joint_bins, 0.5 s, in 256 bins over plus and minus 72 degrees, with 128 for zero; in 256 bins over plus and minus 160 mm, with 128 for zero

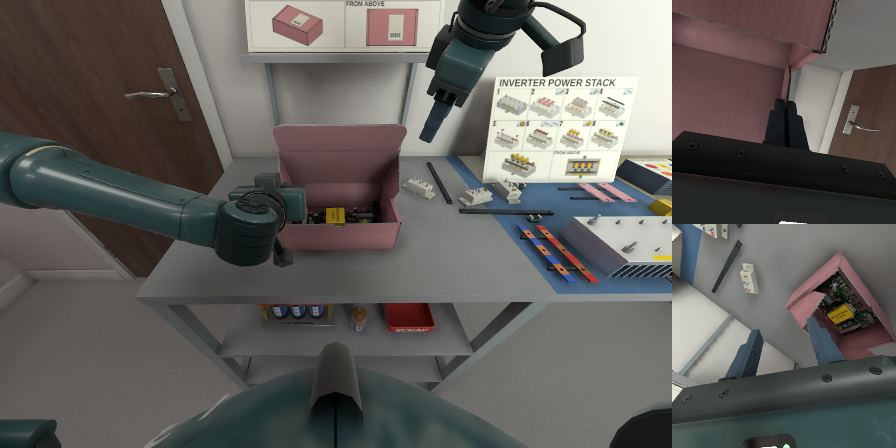R joints 144 35 -118 99 -69 77 -2, 493 -163 1065, 43 0 -90, -76 54 -36, 55. L joints 107 34 -110 133 -157 92 109, 492 107 937, 94 3 -33, -3 100 1, 2. Torso joints 248. Base. Head 0 42. Camera 113 0 1183, 74 0 -67, 0 -100 0

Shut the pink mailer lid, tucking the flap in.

108 93 140 69 148 161 71 137 128 128 128 128 128 128 128 0 128 128 128 128 128 128
